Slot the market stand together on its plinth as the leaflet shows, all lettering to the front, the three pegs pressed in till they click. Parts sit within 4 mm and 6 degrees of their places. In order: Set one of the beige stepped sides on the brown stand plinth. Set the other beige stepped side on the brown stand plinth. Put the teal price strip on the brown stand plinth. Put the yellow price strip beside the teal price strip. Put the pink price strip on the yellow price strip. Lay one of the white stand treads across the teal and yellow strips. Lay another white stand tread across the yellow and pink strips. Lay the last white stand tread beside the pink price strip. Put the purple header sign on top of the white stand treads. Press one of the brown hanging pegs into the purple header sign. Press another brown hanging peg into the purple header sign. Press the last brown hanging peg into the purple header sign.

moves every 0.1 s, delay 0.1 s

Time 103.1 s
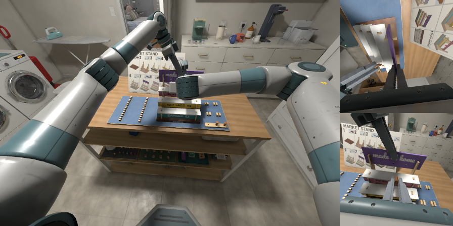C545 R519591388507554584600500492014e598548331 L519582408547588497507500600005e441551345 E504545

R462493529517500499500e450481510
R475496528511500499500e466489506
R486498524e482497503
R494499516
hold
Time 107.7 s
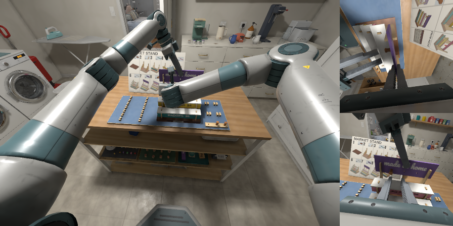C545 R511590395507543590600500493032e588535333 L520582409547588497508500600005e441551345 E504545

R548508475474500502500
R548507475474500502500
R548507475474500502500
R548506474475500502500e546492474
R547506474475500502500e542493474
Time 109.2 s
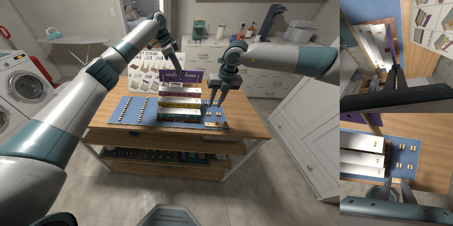C545 R561606367500600506600501492032e629534312 L519582409547588496508500600005e441551346 E504545

R517529482475500501500
R515531483477500501500e488523513
R512534485481500501500e489522511
R508536487487500501500
R504534490492500500500
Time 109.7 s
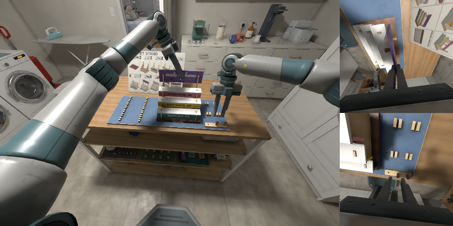C545 R568618361497596472600500492032e626543316 L519582409547588496508500600005e441551345 E504545

R501528493
R500518496
hold
R499502499501500500500
hold
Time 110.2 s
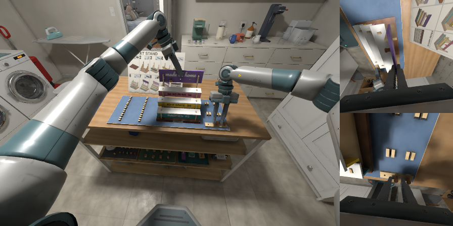C545 R569629358497594465600500492032e625549317 L519582409547588496508500600005e441551345 E504545

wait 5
R499499500
hold
hold
R499499499
hold
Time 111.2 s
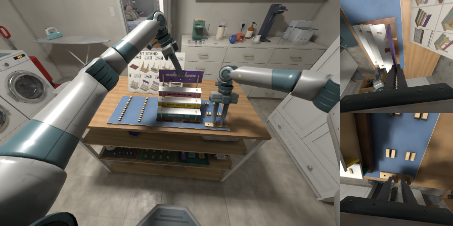C545 R569629358497594466600500492032e625549317 L519582409547588496508500600005e441551345 E504545

hold
R499499499500500500468
hold
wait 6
R499488499
R498478500502500500500
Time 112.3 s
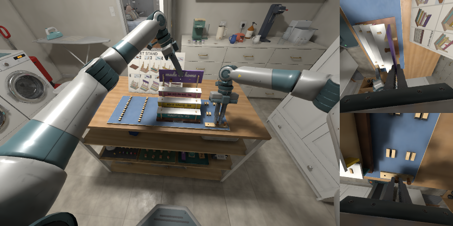C545 R569629358497594466600500492014e625549317 L519582409547588496508500600005e441551345 E504545

R495468503507500499500
R491464505513500499500
R487466508518500498500
R485468510521500498500
R484471511523500498500
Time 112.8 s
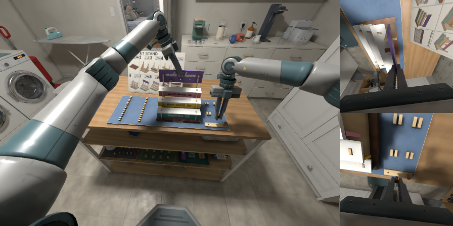C545 R567618360498597477600500492014e628542315 L519582409547588496508500600005e441551345 E504545

R484472511524500499500
R484472511524500499500
R484472512524500499500
R482473513524500499500
R481474513524500498500e499484497
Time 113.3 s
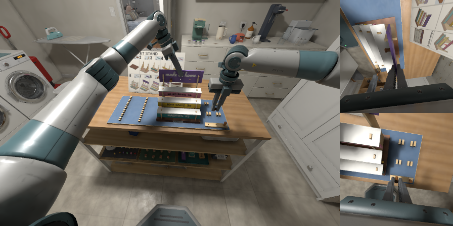C545 R561607365501599510600500492014e631534311 L519582409547588496508500600005e441551346 E504545

R478476514524500498500e494485501
R476477515525500498500
R473479518525500498500
R470482520525500498500
R467485522524500498500
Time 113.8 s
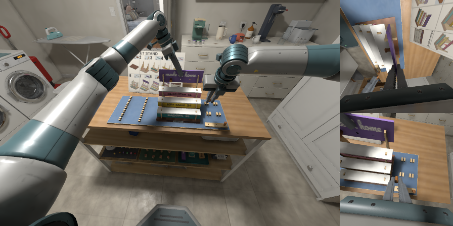C545 R553597371503590543600500492014e629528311 L519581409547588497508500600005e441551346 E504545

R464488523524500498500
R462490524525500498500e467506525
R461491524525500498500e463507526
R460491525525500499500
R460491524525499499500
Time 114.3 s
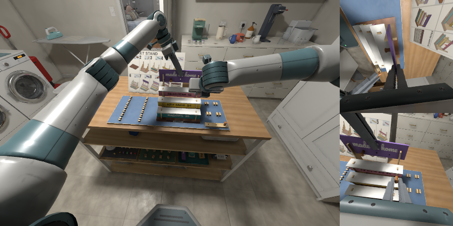C545 R539592381506570571600500492014e617529320 L519582409547588496508500600005e441551346 E504545

R460490524525500498500
R461491524524500498500e453517524
R464491527522500498500
R469493529518500499500
R478496528
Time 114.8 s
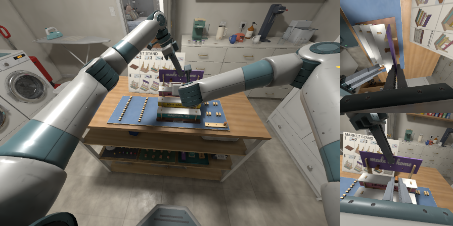C545 R523589392507543590600501492014e599535330 L520582409547588496508500600005e441551345 E504545

R487499524506499500500
R494499515
R498499507
hold
hold
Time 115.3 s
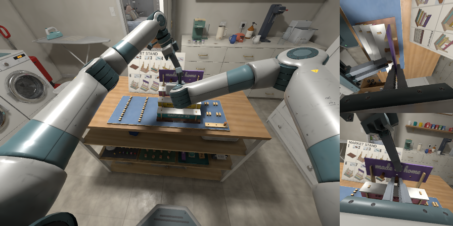C545 R517589400507533594600501493014e592538332 L520582409547588496508500600005e441551345 E504545

hold
R500499500
R501500502501499500500
R501500504502498500500
R502500505503498499500
R502500505
